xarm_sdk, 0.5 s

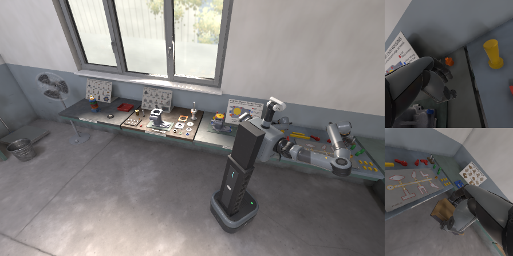R 519 -360 379, 0 -1 -100, 94 -34 0, 42, tips 16 15 124, 26 73 125, 6 73 124, -15 73 121. L 659 236 94, 2 9 -100, -42 -90 -9, 30, tips 17 -24 123, 26 -70 125, 6 -70 125, -13 -41 66. Base. Camera -992 -606 1221, 42 68 -60, 86 -51 4
right.set_servo_cartesian([519.3, -360.3, 378.8, 179.9, 0.4, 69.9])
right.set_gripper_position(371)
right.move_thumb(16.0, 14.6, 123.6)
right.move_index(25.9, 72.8, 124.6)
right.move_middle(5.6, 73.3, 124.1)
right.move_ring(-14.9, 73.1, 120.5)
left.set_servo_cartesian([658.9, 235.8, 93.9, -174.7, 1.3, -24.9])
left.set_gripper_position(264)
left.move_thumb(16.7, -23.8, 123.3)
left.move_index(25.6, -70.0, 124.5)
left.move_middle(5.6, -70.3, 124.6)
left.move_ring(-13.2, -40.6, 66.2)
base.move(0.0, 0.0, 0.0)

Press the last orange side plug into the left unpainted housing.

right.set_servo_cartesian([519.0, -359.9, 379.4, 180.0, 0.4, 69.9])
right.set_gripper_position(238)
right.move_thumb(19.2, 49.5, 114.6)
right.move_index(22.9, 53.7, 119.5)
right.move_middle(7.6, 64.1, 121.1)
right.move_ring(-12.9, 67.6, 119.5)
left.set_servo_cartesian([728.4, 265.8, 113.9, -174.9, 0.2, -24.9])
left.set_gripper_position(265)
left.move_thumb(16.8, -23.9, 123.8)
left.move_index(25.7, -70.1, 124.5)
left.move_middle(5.6, -70.9, 124.6)
left.move_ring(-13.4, -41.0, 66.0)
